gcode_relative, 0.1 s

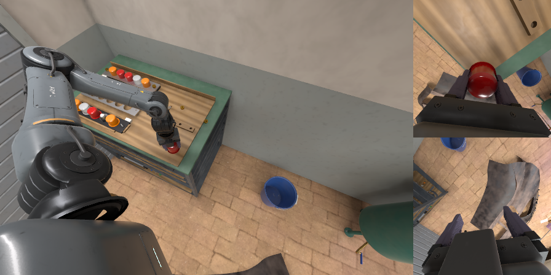R 361 -337 266, 0 0 -100, 0 -100 0, 94. L 249 434 121, 0 0 -100, 94 -34 0, 55. Base. Head 55 61. Camera 196 54 831, 27 40 -88, 82 -57 0

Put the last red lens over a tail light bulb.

T2 G91 G1 X0.0 Y0.0 Z0.0 A0.0 B0.0 C0.0 S50.2
M100 (base) 9.7 2.5 0.7
